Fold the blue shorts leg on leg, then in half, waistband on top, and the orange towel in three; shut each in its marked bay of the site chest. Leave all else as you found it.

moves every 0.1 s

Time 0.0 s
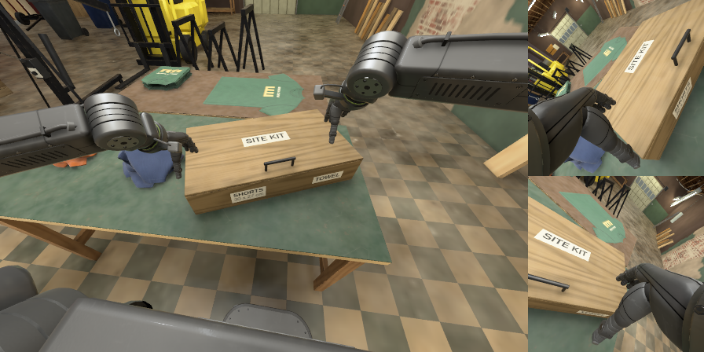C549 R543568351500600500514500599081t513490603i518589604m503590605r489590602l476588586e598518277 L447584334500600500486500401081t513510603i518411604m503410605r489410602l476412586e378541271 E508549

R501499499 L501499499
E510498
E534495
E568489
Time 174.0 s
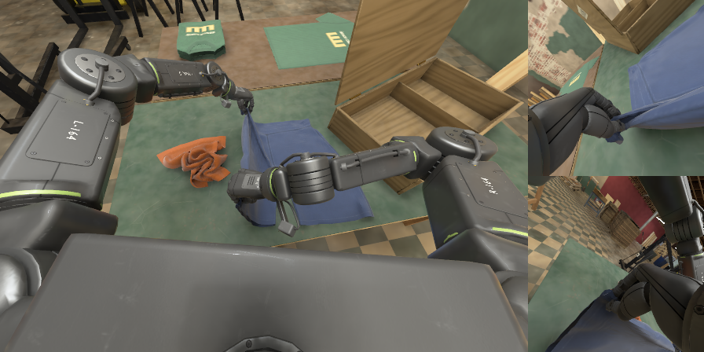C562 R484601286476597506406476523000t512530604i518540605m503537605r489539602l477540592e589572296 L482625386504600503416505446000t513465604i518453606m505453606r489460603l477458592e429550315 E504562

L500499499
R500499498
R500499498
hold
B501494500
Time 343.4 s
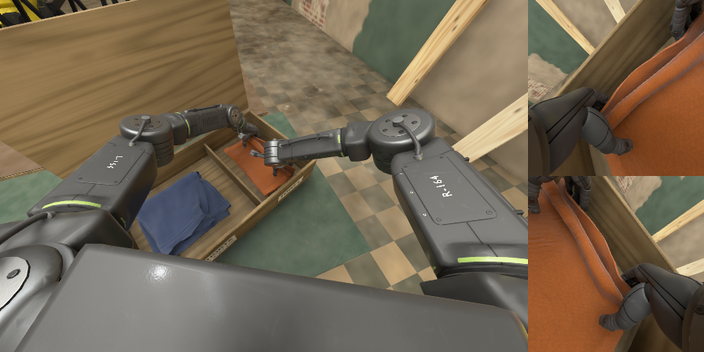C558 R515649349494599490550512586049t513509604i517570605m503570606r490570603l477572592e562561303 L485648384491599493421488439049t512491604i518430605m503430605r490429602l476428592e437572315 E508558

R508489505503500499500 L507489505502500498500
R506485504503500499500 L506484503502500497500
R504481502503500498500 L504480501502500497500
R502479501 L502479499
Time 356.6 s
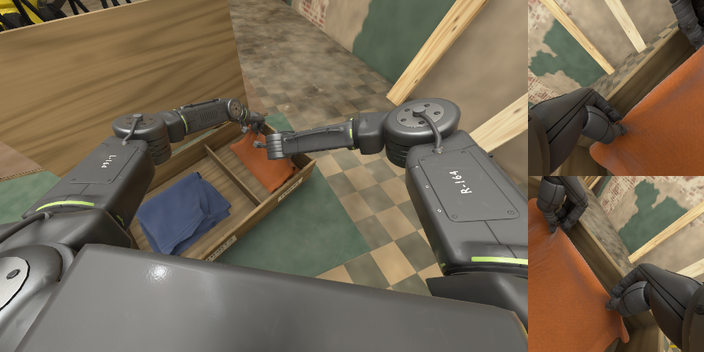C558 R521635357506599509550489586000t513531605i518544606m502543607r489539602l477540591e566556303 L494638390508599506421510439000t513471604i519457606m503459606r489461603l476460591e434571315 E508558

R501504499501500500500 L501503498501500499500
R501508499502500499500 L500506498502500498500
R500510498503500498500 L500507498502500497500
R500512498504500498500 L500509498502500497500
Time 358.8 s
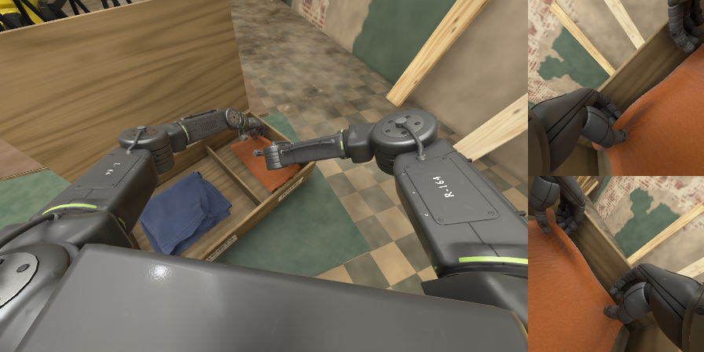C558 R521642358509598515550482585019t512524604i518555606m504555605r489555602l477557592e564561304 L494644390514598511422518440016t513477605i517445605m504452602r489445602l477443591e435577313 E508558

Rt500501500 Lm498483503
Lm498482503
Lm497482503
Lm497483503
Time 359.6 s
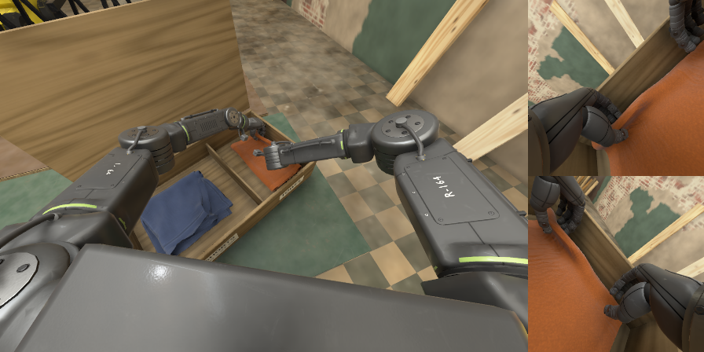C558 R521642358509598515550483585018t512524605i518555606m504555605r489555602l477557592e564561303 L494644390514598511422518439020t513476605i517445606m502442606r489445602l477443591e435577313 E508558

hold
Lm500491501
R502500499 Lm500493500
Lm500494500
Lm501495500
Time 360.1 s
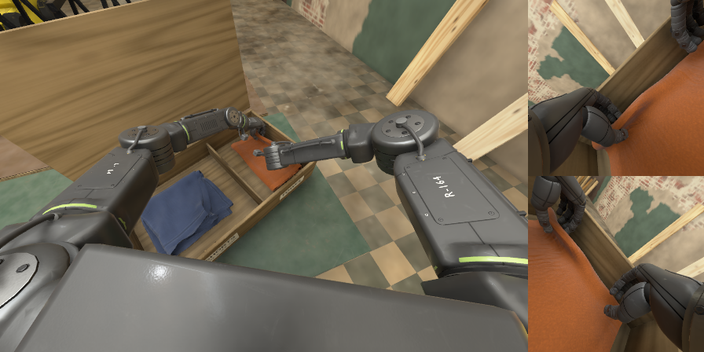C558 R521642358509598515550483585018t512524605i518555606m504555605r489555602l477557592e564561303 L494644390514598511423518439021t513476605i517445606m503440606r489445602l477443591e435577313 E508558

Lm501496500
Lm501497500
Lm500498500
Lm500499500
R501497499e498496501 L502495498m500500501
R501492499499500500500 L502491498500500501500m500501500
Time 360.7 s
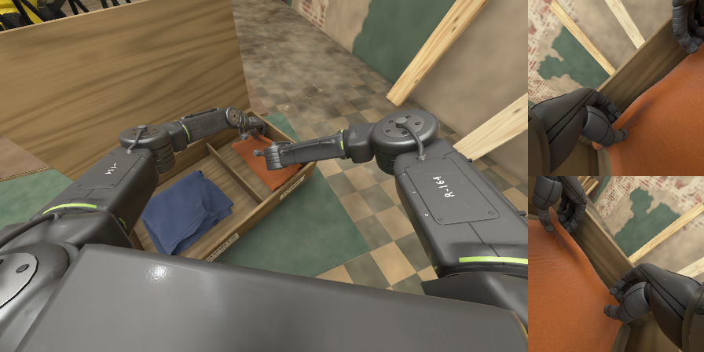C558 R521642357509598515550483585018t512524605i518555606m504555605r489555602l477557592e564561303 L494643390514598511422518439020t513476605i517445606m503441606r489445602l477443591e435577313 E508558

R501486499498500501500 L501485498499500502500m500501500e499487505
R501480499497500502500 L501480498m500502500e498482506
R501476499497499502500 L501475498499500502500m500502500
R501475499497499502500 L501473498498500502500m500502500
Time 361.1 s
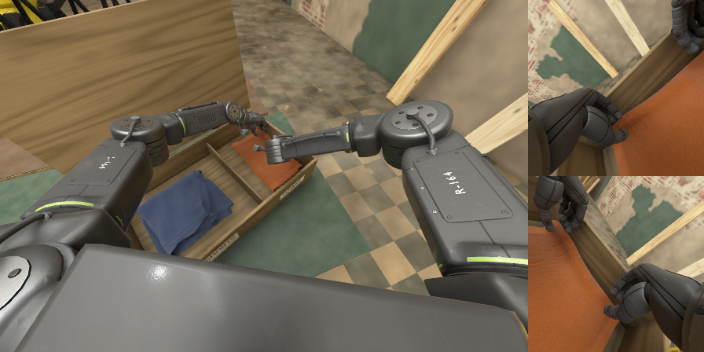C558 R521636357507599512550486586018t512524605i518555606m504555605r489555602l477557592e565556303 L494637390512599510422516439019t513476605i517445606m503443606r489445602l477443591e433571314 E508558

R501474499497498502500 L500473498498500503500m500502499
R499475498496497502500 L499473497498500503500
R499475498497496502500 L497474495
R498476497497496502500 L496474494498500502500
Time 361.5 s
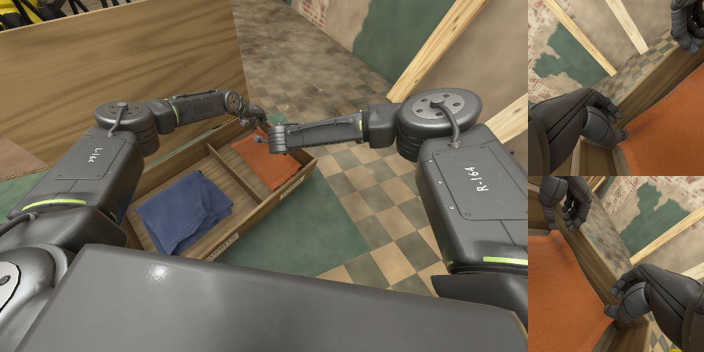C558 R521627357504600508547491588018t512524605i518555606m504555605r489555602l477557592e569551303 L494628390509599508422512439018t513476605i517445606m503445605r489445602l477443591e430564316 E508558

R497477496497496501500 L494475493498500502500
R496477495497496501500e505483498 L494474492498500502500
R496479495497496501500e504484498 L493477492498500502500
R497483496497496501500e502489499 L494481492
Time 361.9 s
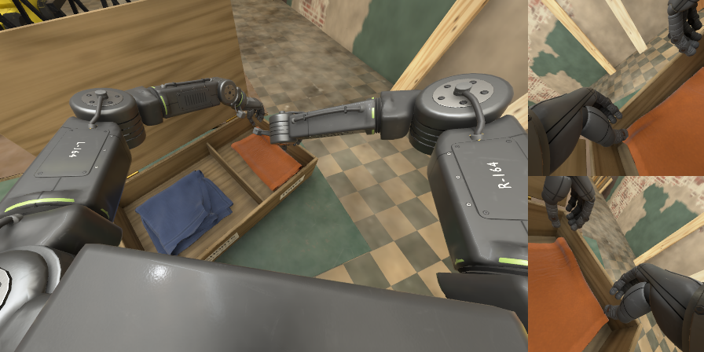C558 R520619356503600505543494590018t512524605i518555606m504555605r489555602l477557592e571545302 L491619388507600505422509438018t513476605i517445606m503445605r489445602l477443591e425557315 E508558

R498489497e502494499 L495487494499500502500
R499494498499499501500e500498500
L500497498
hold
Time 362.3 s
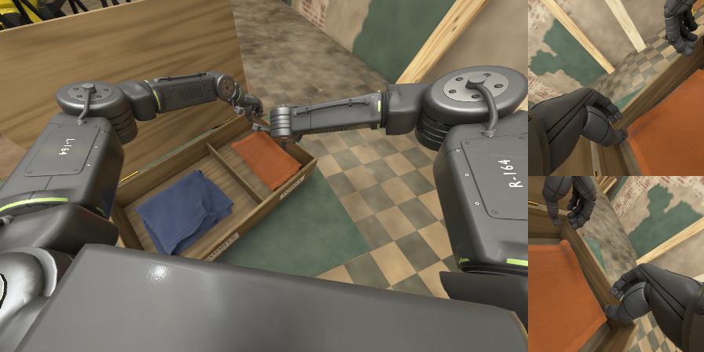C558 R519617355502600503541496591018t512524605i518555606m504555605r489555602l477557592e572543302 L490616387505600504422507438018t513476605i517445606m503445605r489445602l477443591e424555315 E508558

R501499499
hold
L500502498
L500506499
L499514499499500501500
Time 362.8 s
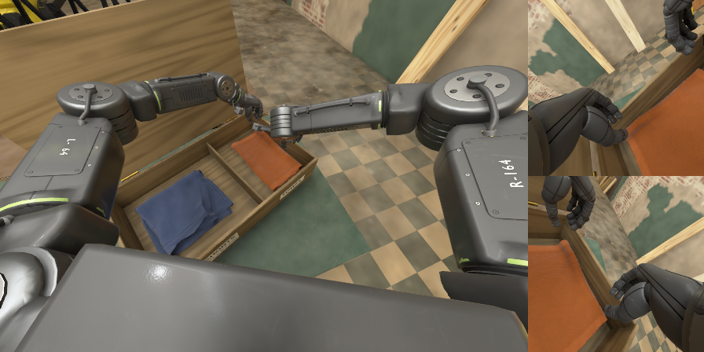C558 R519616355501600503541496591018t512524605i518555606m504555605r489555602l477557592e572543302 L490617387505600504421507438018t513476605i517445606m503445605r489445602l477443591e424555315 E508558

L498521500
L497526500498500502500e512514502
L498529499498500503500
L498529499498500503500
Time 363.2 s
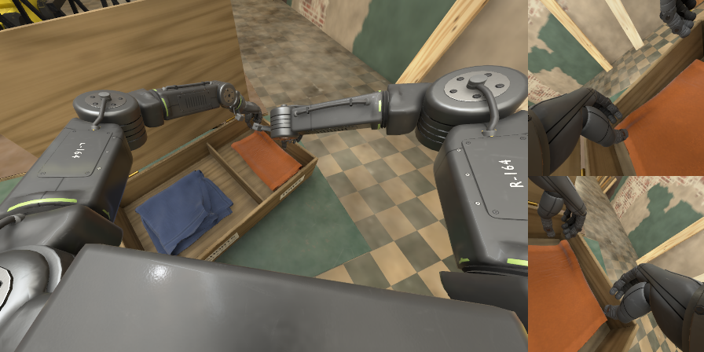C558 R519616355501600503541496591018t512524605i518555606m504555605r489555602l477557592e572543302 L489626387503600502421504438018t513476605i517445606m503445605r489445602l477443591e427560316 E508558

L499530498499500503500
L499529499499500502500
L500529499
L500529499
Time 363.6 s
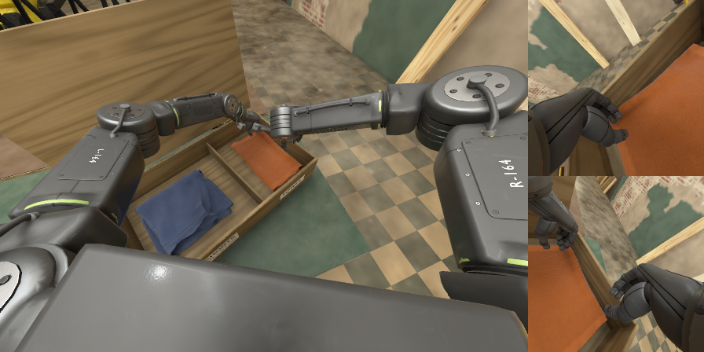C558 R519616355501600503541496591018t512524605i518555606m504555605r489555602l477557592e572543302 L489636387501600500421501438018t513476605i517445606m503445605r489445602l477443591e431566315 E508558

L500530498500500501500
L500527498
L500522498
L500514498
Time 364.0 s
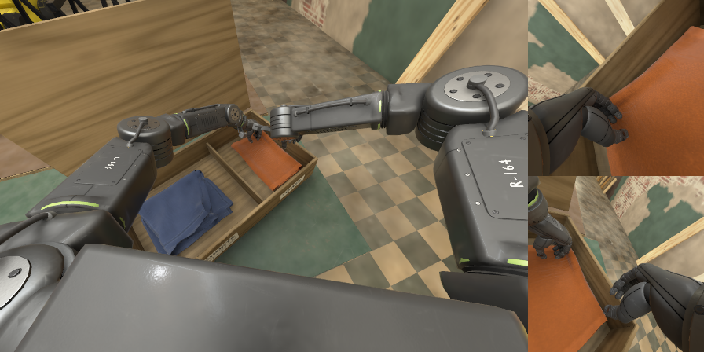C558 R519616355501600503541496591018t512524605i518555606m504555605r489555602l477557592e572543302 L488646387500600500421500439018t513476605i517445606m503445605r489445602l477443591e436573314 E508558

hold
hold
hold
L501500498
L501501499
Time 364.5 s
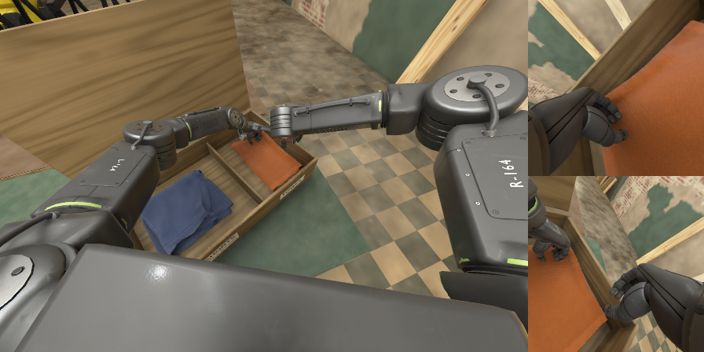C558 R519616355501600503541496591018t512524605i518555606m504555605r489555602l477557592e572543302 L488648387500600500421500438018t513476605i517445606m503445605r489445602l477443591e437575314 E508558

L501502499
L500503498
L500504498
L500504498
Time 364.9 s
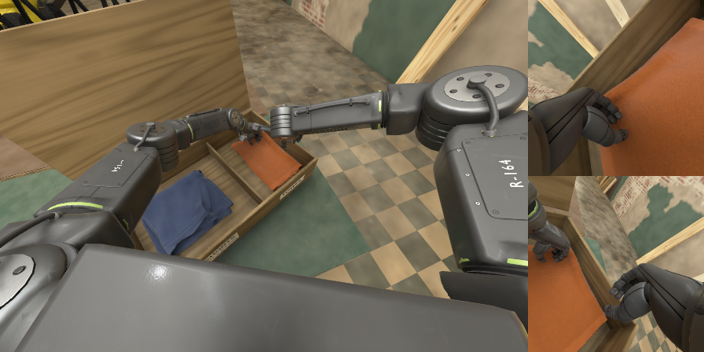C558 R519616355501600503541496591018t512524605i518555606m504555605r489555602l477557592e572543302 L488650387500600500421500438018t513476605i517445606m503445605r489445602l477443591e438576314 E508558

L500504498
hold
L500502498
Li500501499
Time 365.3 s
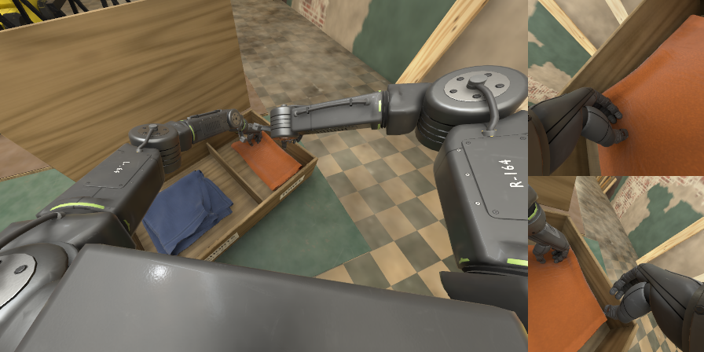C558 R519616355501600503541496591018t512524605i518555606m504555605r489555602l477557592e572543302 L488651387500600500421500438018t513476605i517445606m503445605r489445602l477443591e439577314 E508558

hold
L500500498m500500501
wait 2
L499500497i501500500
L498500496
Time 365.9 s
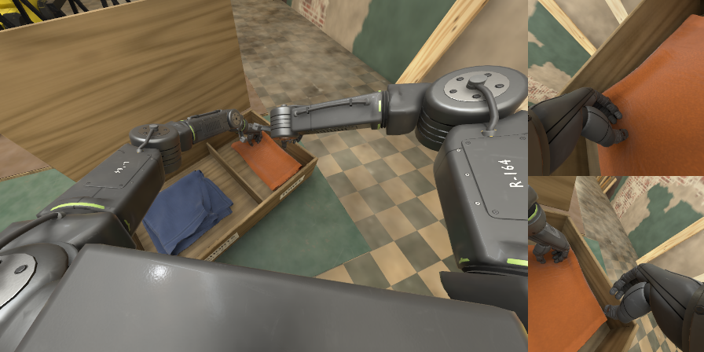C558 R519616355501600503541496591018t512524605i518555606m504555605r489555602l477557592e572543302 L488651387500600500421500438018t513476605i518446605m503446606r489445602l477443591e439577314 E508558

L496500494
L495500493
L494500493
L494500493i500501501e493497500
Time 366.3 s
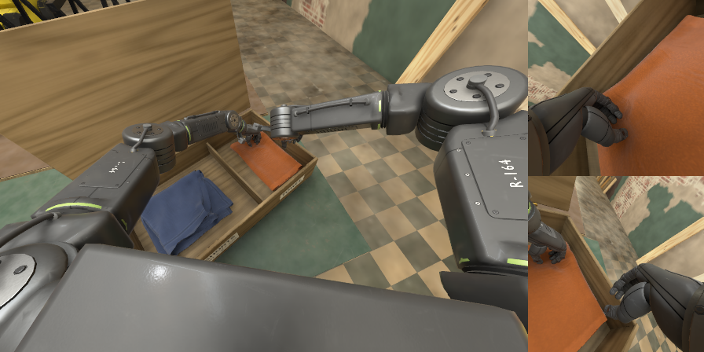C558 R519616355501600503541496591018t512524605i518555606m504555605r489555602l477557592e572543302 L487651386500600500421500438017t513475604i518445605m503445606r489445602l477443591e436576313 E508558

L494500492i499501501e493496500
L494500493t499502500
L494500493
Li500501499m500500499
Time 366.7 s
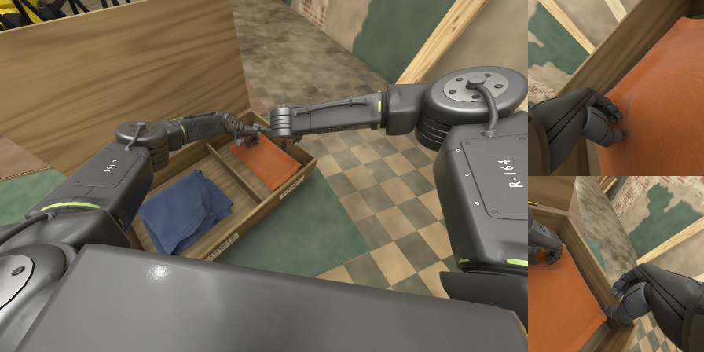C558 R519617355501600503541496591018t512524605i518555606m504555605r489555602l477557592e572543302 L485651384500600500421500438018t512475604i517445606m503445606r489445602l477443591e433575313 E508558

L497501496t500502500
hold
hold
hold
L499494498t501497499i500503499r500505500l500505500
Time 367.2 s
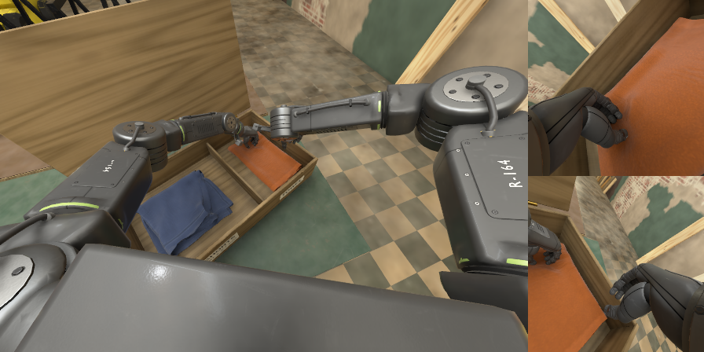C558 R519617355501600503541496591018t512524605i518555606m504555605r489555602l477557592e572543302 L485651384500600500421500438018t512476604i518446605m503445605r489445602l477443591e432575313 E508558

L499487498t501490498i500506499m500502500r500506500
L499478497t502485496i500508498m500503499
L500471497t501486496i500507498m500504499l500502500
L499467496t499508502i500495501m500499501r500495500l500495500
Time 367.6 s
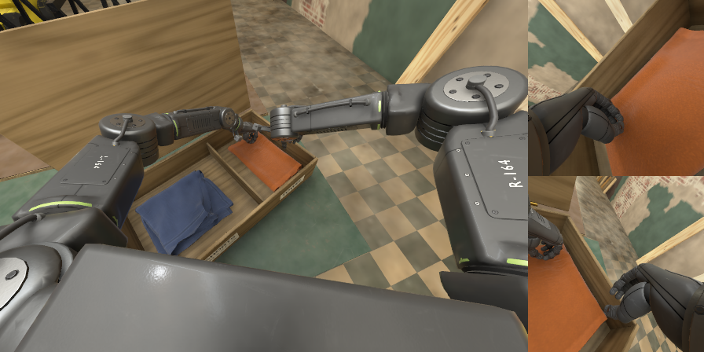C558 R519617355501600503541496591018t512524605i518555606m504555605r489555602l477557592e572543302 L484644384500600500421500438000t514462601i518453603m503449604r489450602l477448591e428570314 E508558

L499465496l500495500
L499464495m500497501e488476502
L498465494e488476501
L497465493e487475499
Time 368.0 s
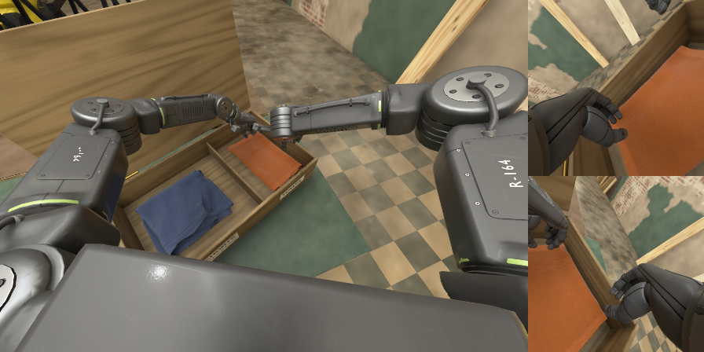C558 R519617355501600503541497591018t512524605i518555606m504555605r489555602l477557592e572543302 L484632382500600500421500438017t512475604i518446605m503446605r489445602l477443591e423562314 E508558

L496466491
L496466490
L495467489
L496472490
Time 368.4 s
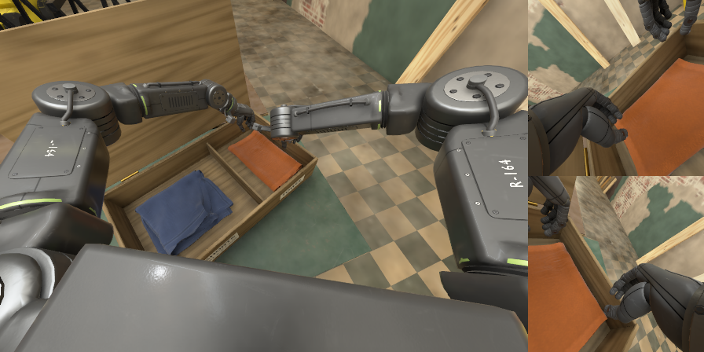C558 R519616355501600503541496591018t512524605i518555606m504555605r489555602l477557592e572543302 L482620379500600500421500438017t512475604i518446605m503445605r489445602l477443591e417553313 E508558

L497478491
L498487495
hold
hold
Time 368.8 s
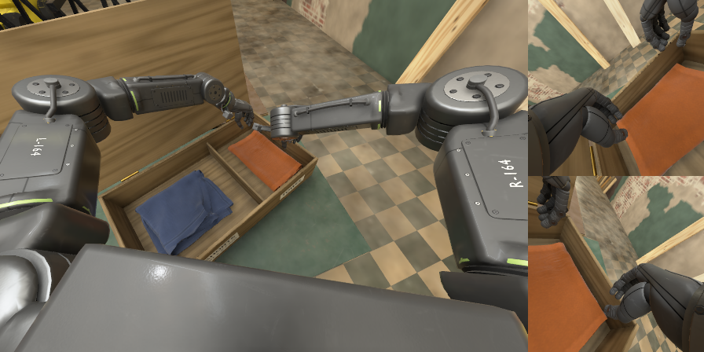C558 R519616355501600503541496591018t512524605i518555606m504555605r489555602l477557592e572543302 L481616378500600500421500438017t512475604i518446605m503445605r489445602l477443591e415550312 E508558

hold
L501499498
hold
hold
R501495499500499500500t500497500i500502500m500502500r500503500l500503500 L502498495499499497500t500503500i500497500m500497500r500497500l500497500
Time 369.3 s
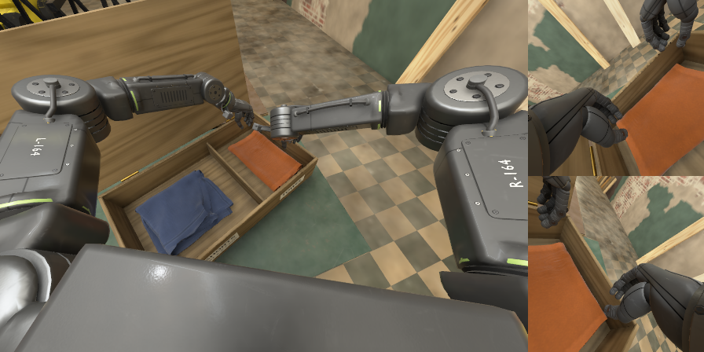C558 R519616355501600503541496591018t512524605i518555606m504555605r489555602l477557592e572543302 L481616378500600500421500438018t512475604i518446605m503445605r489445602l477443591e415550312 E508558

R502491498499498500500t500492500i500507500m500508500r500508500l500508500 L504496491498497493500t500509500i500491500m500492500r500492500l500492500
R503485497498497500500e504485497 L507494485496495489500t500514500i500486500m500487500r500488500l500487500
R505480495497496500500e503477496 L509493481495494486500t500513500i500488500m500488500r500488500l501490500
R506477495496495501500e506474494 L509491481494493484500
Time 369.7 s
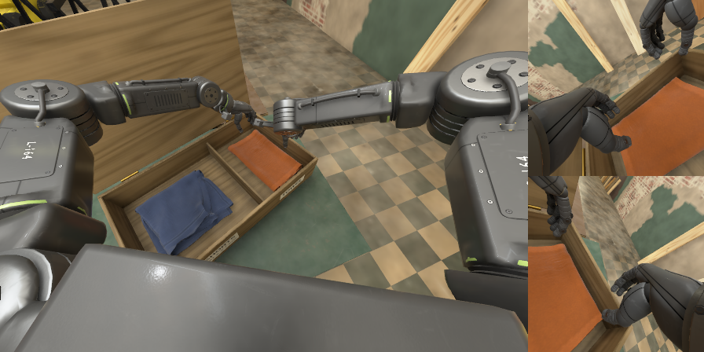C558 R520611354501600501537499593033t512517605i518562606m504563605r489563602l477564592e573538301 L484614373514599496425507434044t512489604i518432605m503432605r489432602l477431592e411551310 E508558

R507476494496495501500e510480493 L509490482493493482500i500497500l500497500
R509476493496495501500 L509489484493492482500l500497500
R510476492496495501500 L509490485493492483500
R511476492496495501500 L508488486493492483500e489507492
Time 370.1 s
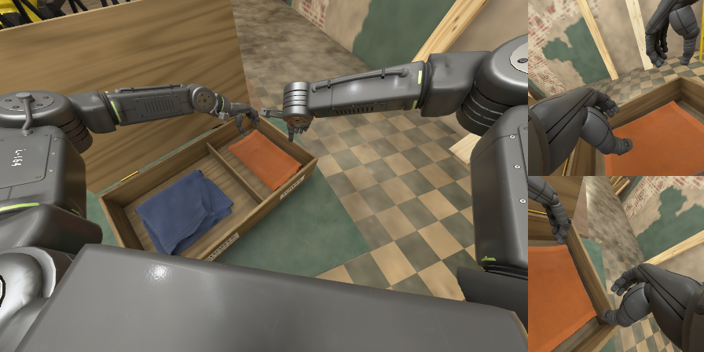C558 R523603352500600496531504595033t512516605i518562606m504563605r489563602l477565592e578532298 L488611368535593490435516426048t512491604i518431605m503430605r489430602l477428592e405553306 E508558

R511476491496495501500 L507487487493492483500e489506492
R512476490496495500500 L505485488492492483500
R513476489496495500500 L504485488492492483500
R514474489496495500500 L503483489492492483500
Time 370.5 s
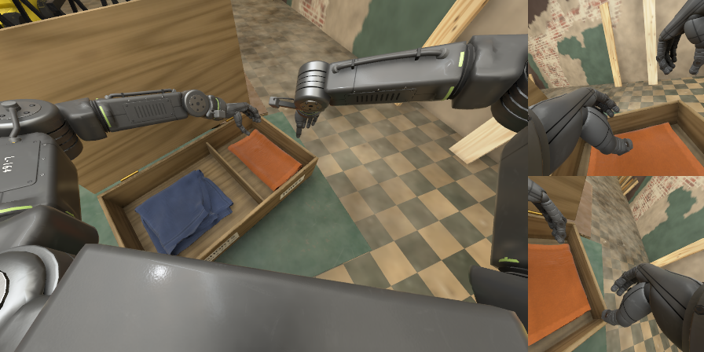C558 R527594349500600491525508596033t512516605i518562606m504563605r489563602l477565592e584527294 L490605364554583486446521418049t512491604i518431605m503430605r489430602l477428592e401555303 E508558

R515475489496495501500e517487487 L502483489493492483500
R516475488496495501500e515481485 L500482490493491483500
R516475487496494501500e513477483 L498480491493491483500
R517474486496494501500e514481482 L497479491492491484500
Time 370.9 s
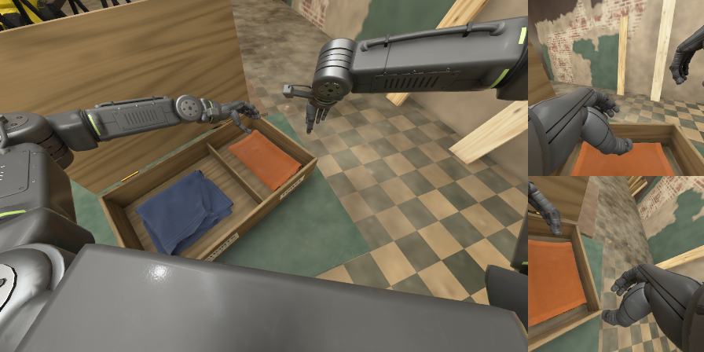C558 R532586345500599487519513597033t512516605i518562606m504563605r489563602l477565592e590521289 L490599361571569487460524411049t512491604i518431605m503430605r489430602l477428592e396558298 E508558

R517474486496494500500e516486482 L496479491492492484500
R519473486495495500500 L495478492492492484500
R520473485495495500500 L494478492492491483500
R520473484495494501500e516487478 L492477492492491483500
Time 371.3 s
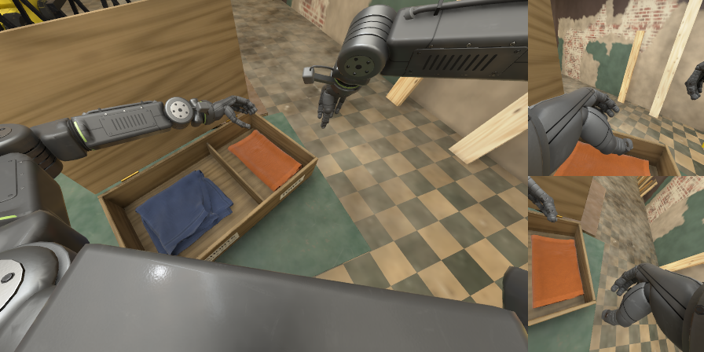C558 R539577340500598482512518598033t512516605i518562606m504563605r489563602l477565592e596517282 L488591359585552489475521406049t512491604i518431605m503430605r489430602l477428592e391560293 E508558

R521473483496494501500e515485476 L490477492492491484500
R522472482496494501500e515487476 L489477491492491484500
R523471481495494501500e515488475 L488476492492491484500
R524471481495494500500e514488474 L487476492492491484500
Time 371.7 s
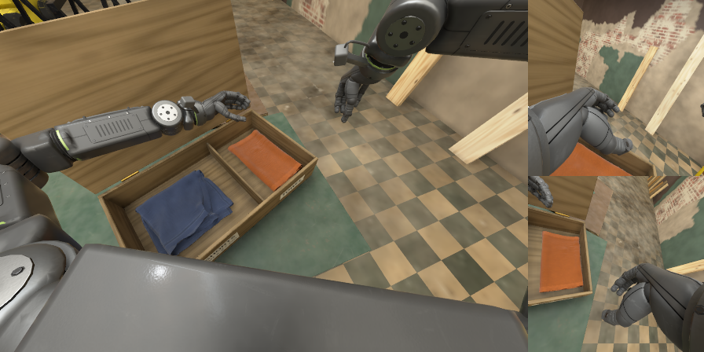C558 R546567334501597477505523597033t512516605i518562606m504563605r489563602l477565592e602512273 L484582357594534495489515402049t512491604i518431605m503430605r489430602l477428592e387561287 E508558

R525470480495494500500e511486473 L486476492492491484500
R526469479495494500500e511488472 L485476491492491484500
R527469478495493501500e510488471 L485476491492491484500
R528469478495493501500e510490471 L484476491492492485500
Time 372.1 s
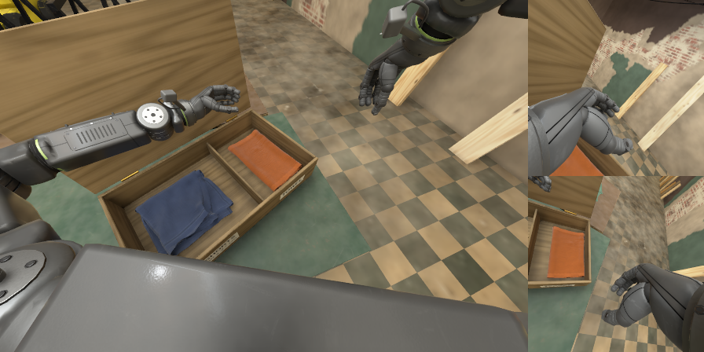C558 R555557327502596471497529596033t512516605i518562606m504563605r489563602l477565592e607507263 L479574354599515503502506400049t512491604i518431605m503430605r489430602l477428592e382562281 E508558

R528470478495493501500e510494474 L485477491492492485500
R524474481495495500500e507495479 L487481492493493487500
R519480485496496500500e504495484 L490486493495495490500
R511488491e500495490 L494491496
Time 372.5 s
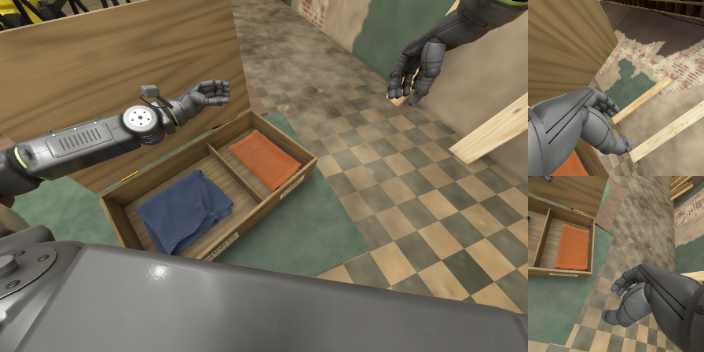C558 R563548321503594467491533594033t512516605i518562606m504563605r489563602l477565592e610505255 L474567353599501510510497401049t512491604i518431605m503430605r489430602l477428592e379562275 E508558

hold
hold
hold
hold
hold
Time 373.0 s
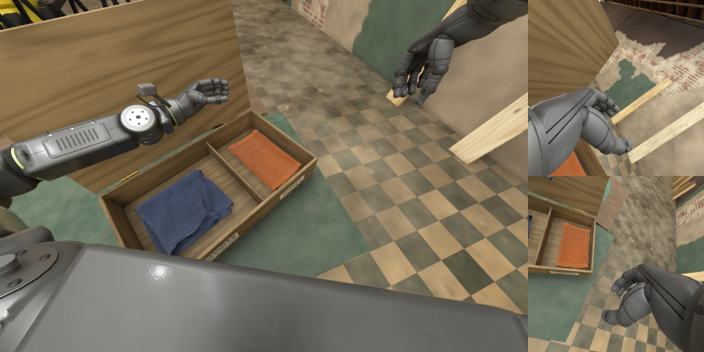C558 R564547321503594466490534593033t512516605i518562606m504563605r489563602l477565592e610504253 L474566352599500510510497401049t512491604i518431605m503430605r489430602l477428592e379561274 E508558

hold
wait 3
R500499498 B499501503
B496503512
R499499498 B491505525
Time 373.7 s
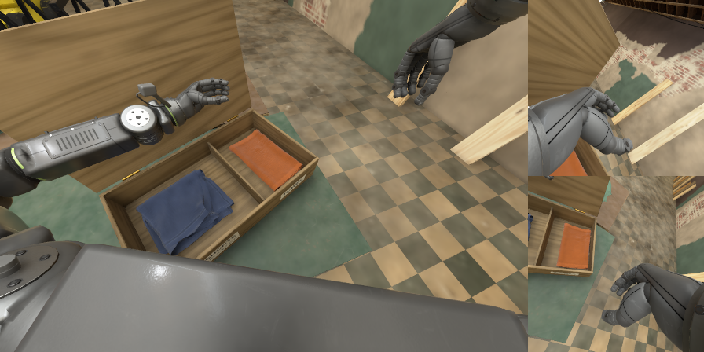C558 R564547321503594466490534593033t512516605i518562606m504563605r489563602l477565592e609504252 L474566352599501510510497401049t512491604i518431605m503430605r489430602l477428592e378561274 E508558

B485508539
B481511551
B477513561
B474514569
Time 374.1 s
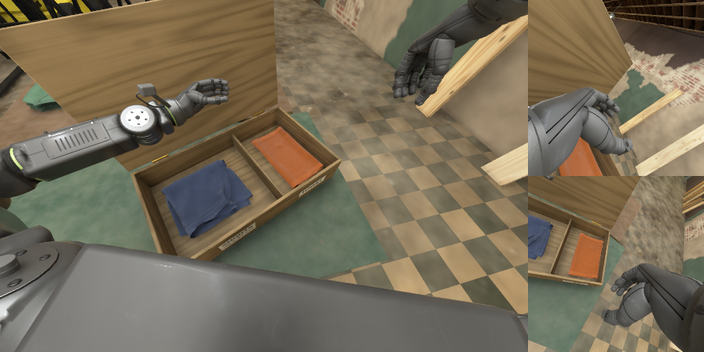C558 R564547320503594466490534594033t512516605i518562606m504563605r489563602l477565592e610504252 L474566352599500510510497401049t512491604i518431605m503430605r489430602l477428592e378561274 E508558

B472515574
B471516577
B470516578
B471515576
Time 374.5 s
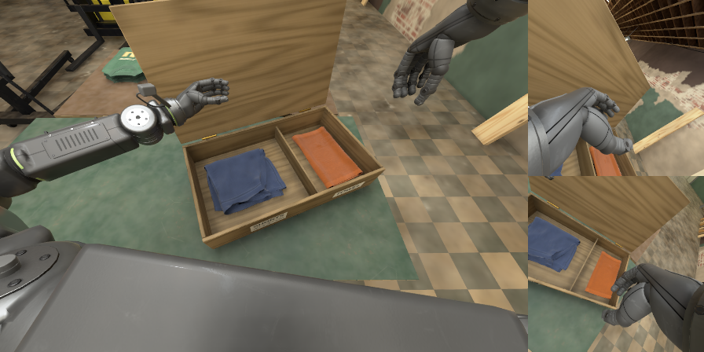C558 R564547321504594466490534593033t512516605i518562606m504563605r489563602l477565592e610504253 L474566352599500510510497401049t512491604i518431605m503430605r489430602l477428592e379561274 E508558

B473514571
B476513564
B480511555
B484509544
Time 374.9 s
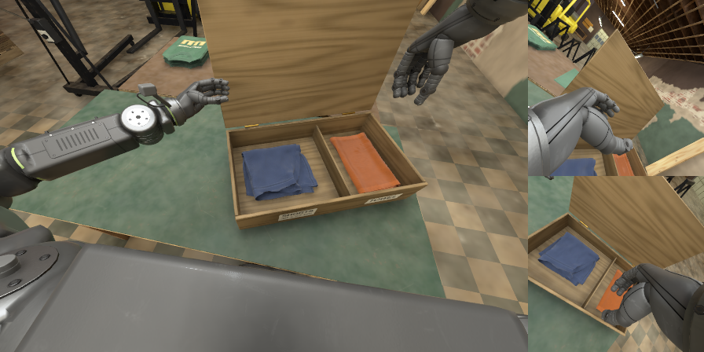C558 R564547321504594466490534594033t512516605i518562606m504563605r489563602l477565592e610504254 L474566353599500510510497401049t512491604i518431605m503430605r489430602l477428592e380562275 E508558

B489507531
B494504517
hold
hold
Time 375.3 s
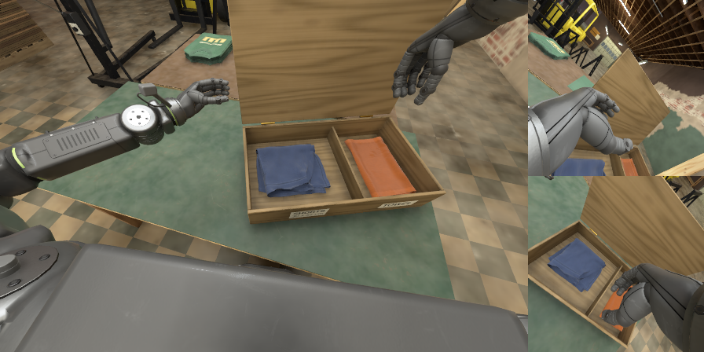C558 R564547321504594466490534593033t512516605i518562606m504563605r489563602l477565592e610504254 L474566353599500510510497401049t512491604i518431605m503430605r489430602l477428592e380562275 E508558

hold
hold
hold
hold
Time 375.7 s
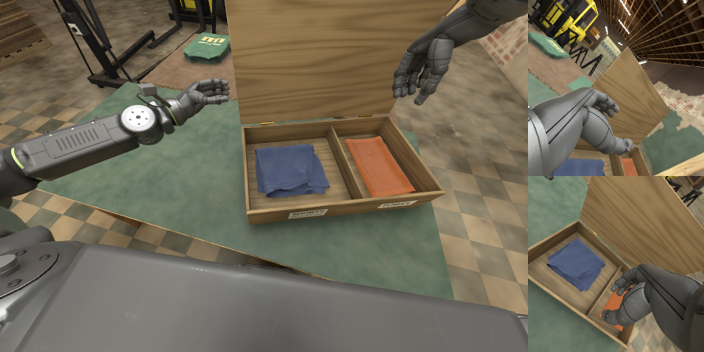C558 R564547321503594466490534593033t512516605i518562606m504563605r489563602l477565592e610504253 L474566352599500510510497401049t512491604i518431605m503430605r489430602l477428592e379561274 E508558

hold
hold
hold
hold
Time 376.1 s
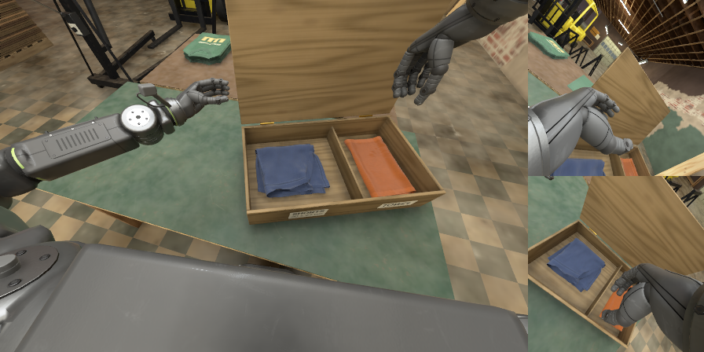C558 R564547321503594466490534593033t512516605i518562606m504563605r489563602l477565592e610504253 L474566352599500510510497401049t512491604i518431605m503430605r489430602l477428592e379562274 E508558

hold
R500497498 L500497499
R500491499e500492501 L500491499e501492501
R500483499e500483501 L500483499e501484501
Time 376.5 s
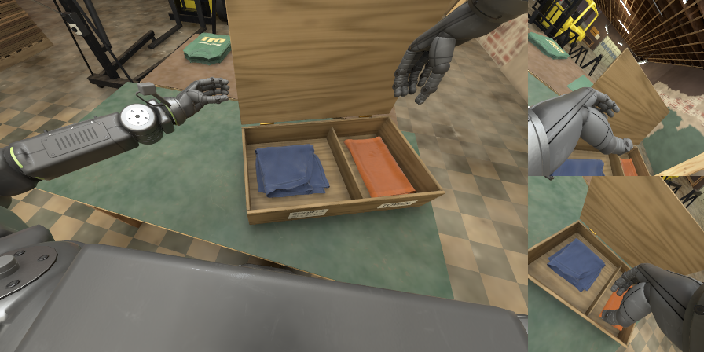C558 R564547321503594466490534593033t512516605i518562606m504563605r489563602l477565592e610505253 L474566352599500510510497401049t512491604i518431605m503430605r489430602l477428592e379562274 E508558

R500476499e500476501 L500476498e501477501
R500476498e500475501 L500475498e501476501
R501480498e500480501 L500480498e501481501
hold
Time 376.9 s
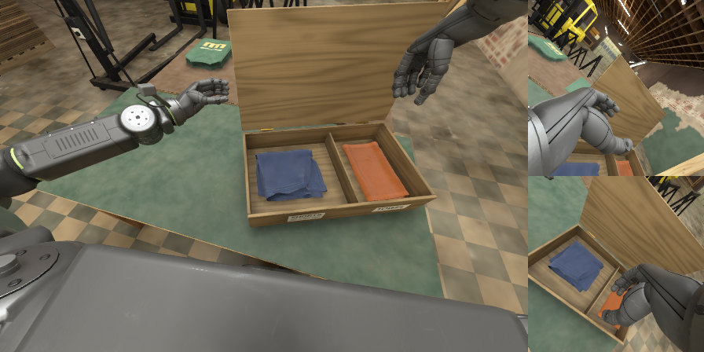C558 R564547321503594466490534594033t512516605i518562606m504563605r489563602l477565592e610505253 L474566352599500510510497401049t512491604i518431605m503430605r489430602l477428592e379562274 E508558

L501496499
hold
R500499499
hold
hold
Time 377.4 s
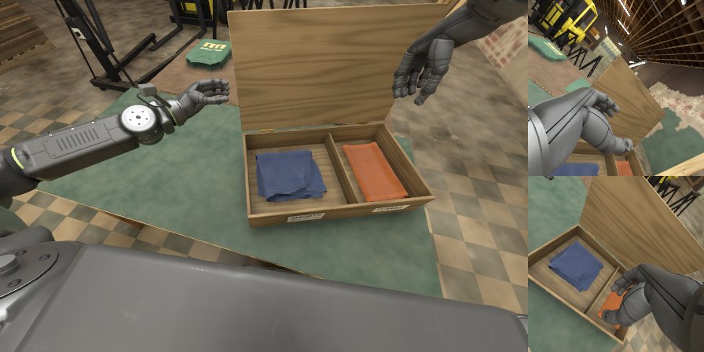C558 R564547321503594466490534593033t512516605i518562606m504563605r489563602l477565592e610505253 L474566352599500510510497401049t512491604i518431605m503430605r489430602l477428592e379561274 E508558

L494499505
L487498512499500500500
L479498523498499500500
L474497530497499499500
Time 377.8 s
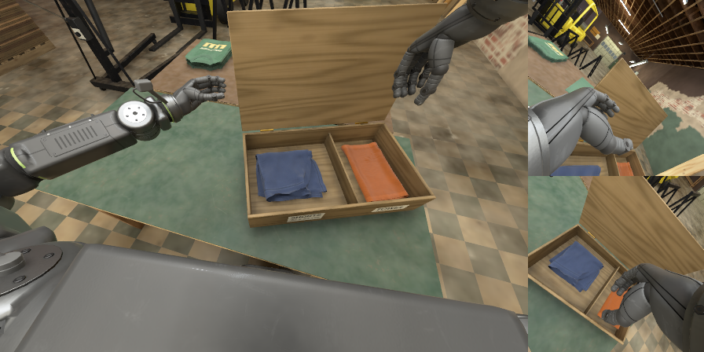C558 R564547321503594466490534594033t512516605i518562606m504563605r489563602l477565592e610505253 L470566356599500510510496401049t512491604i518431605m503430605r489430602l477428592e379563274 E508558

L473498535496499499500
L475498537496499499500
L480499538496499500500
L485499538496499500500
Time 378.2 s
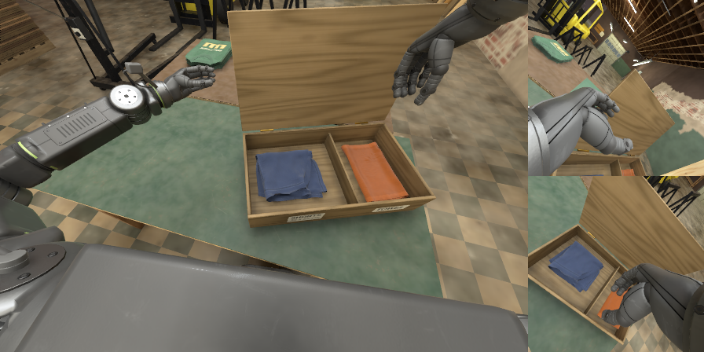C558 R564547321504594466490534594033t512516605i518562606m504563605r489563602l477565592e610504253 L462565369599500511511491401049t512491604i518431605m503430605r489430602l477428592e382566278 E508558

L489499539496499500500
L492499540496499499500
L495499542496499499500
L497500543496499500500
